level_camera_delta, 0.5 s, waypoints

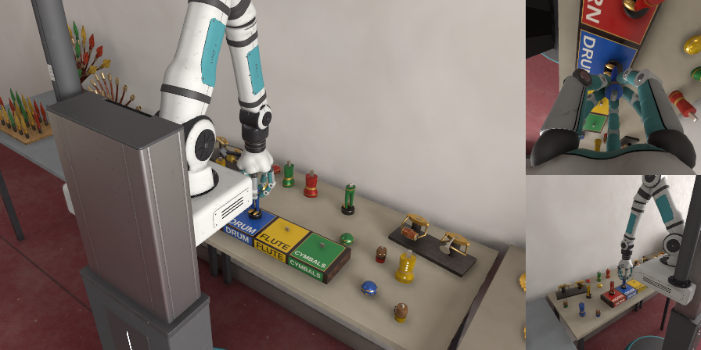R -26 778 1141, -2 100 2, 96 1 29, 23, tips 0 -20 146, 21 -7 147, 11 15 146, -11 17 146, -17 -5 146. Base. Camera 905, 0 53 85, 100 0 0

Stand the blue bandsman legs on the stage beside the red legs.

R500503500500500500504t500498500i501500500m501501500r500501500l499500500 B500500500
